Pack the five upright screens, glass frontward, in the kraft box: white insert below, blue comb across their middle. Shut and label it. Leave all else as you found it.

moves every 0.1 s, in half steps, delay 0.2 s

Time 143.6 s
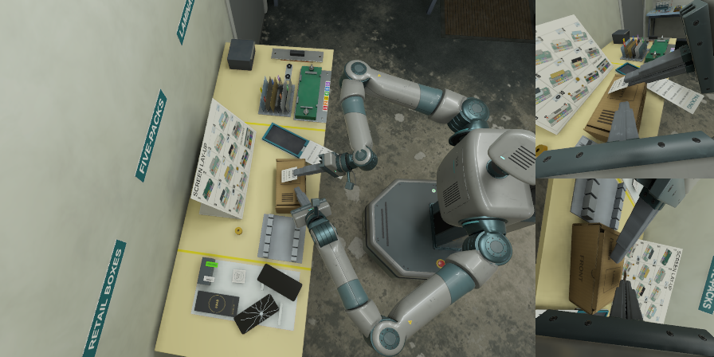C570 R500804363413550501450413501000e560774447 L501811349471560575593501536000e563783226

L473480521497500503500e480484534
L481484517498500501500
L486486513498500501500
hold
L497496503
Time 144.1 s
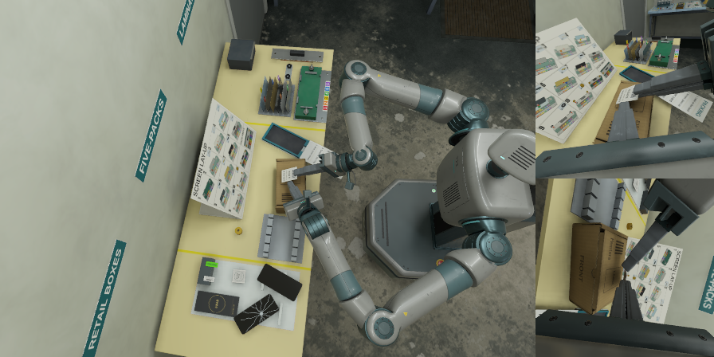C570 R500804363413550501450413501000e560774446 L495807354471561573593502535000e559779233

hold
L501498502
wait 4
L503498503
hold
hold
L501498502
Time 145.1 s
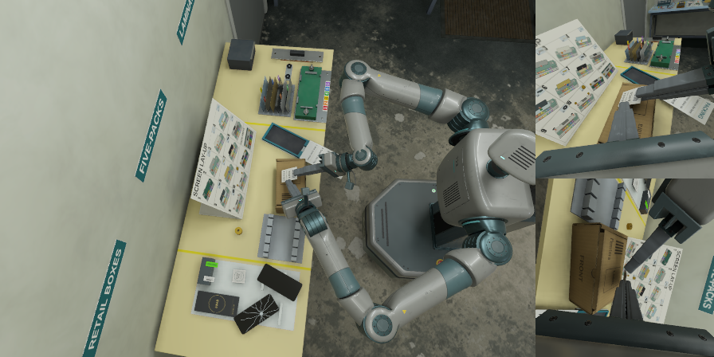C570 R500804363413550501450413501000e560774447 L494806355471562573593503536000e558778235

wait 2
R502502501 L500500506
R504506501 L498504514
R504512501 L493510523
R506516502 L492516529501500502500
R507520498499500502500 L488518536
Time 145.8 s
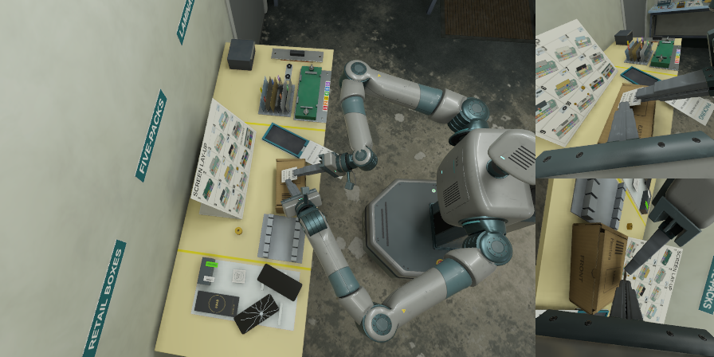C570 R500804363413550501450413501000e560774447 L493806356471562573593503535000e557778235

R510522494 L488522540
R508524494499498504500 L492524541502502501500
R506528500 L495524534
R506528500 L494524521
R506526500499500502500 L494524513
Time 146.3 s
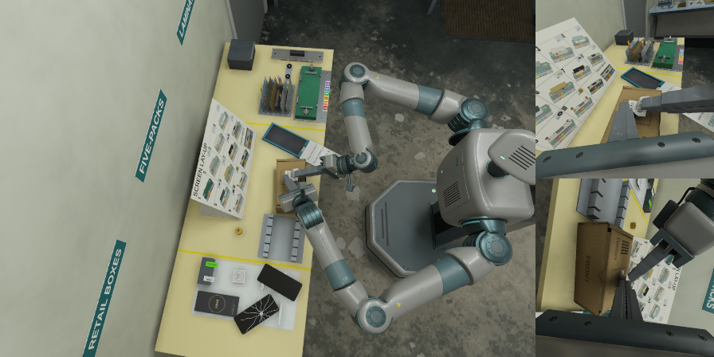C570 R501809363413549503451413501000e559777446 L491810362470561573593503535000e554781241

R506518500 L498520506
R504512499 L501514502
hold
R502502501 L504508501
hold
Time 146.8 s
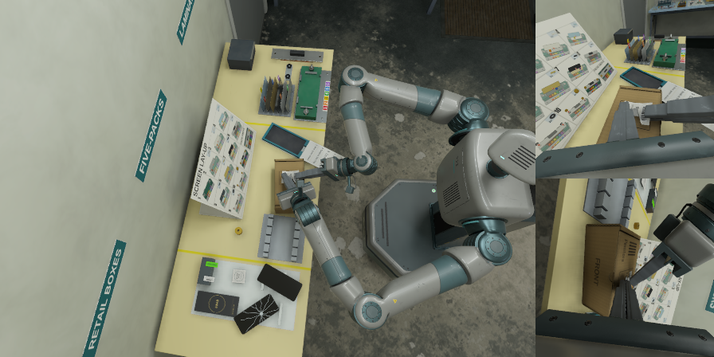C570 R502814363412548502452412501000e559781446 L489814365470560574594503535000e553783243

hold
hold
L502502501
R502498501 L502500499
L502494499
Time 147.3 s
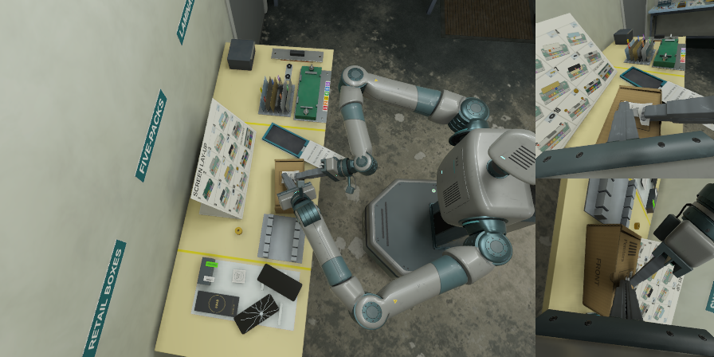C570 R502814363412548502452412501000e559781446 L490814365470560574594503535000e553784243

L502490499
L503484497
L504482493
L504482487
L502482484
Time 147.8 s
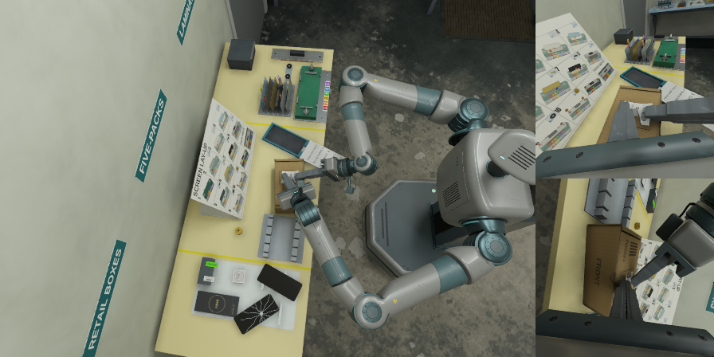C570 R502814363412548502452412501000e559781446 L490814365471561574594503535000e553783243

L502482480
L502482478
L503484474
L503484474
L503486476
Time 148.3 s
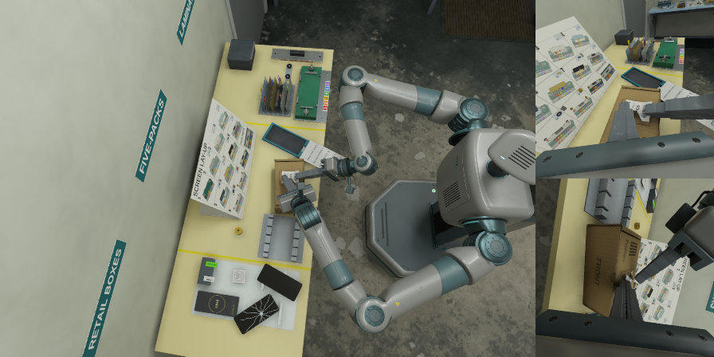C570 R502814363412548502452412501000e559781446 L490810361470561574594503535000e554782240

L502488480
hold
L502496494
hold
hold
